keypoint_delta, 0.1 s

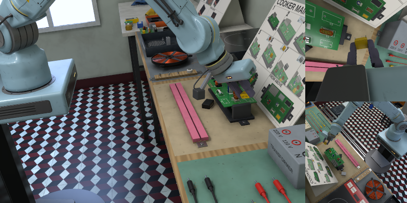R 189 370 740, 54 84 -2, 56 -37 -74, 25. Camera 469, -5 45 89, 99 10 0

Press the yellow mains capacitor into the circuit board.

R483509504531480481509491527
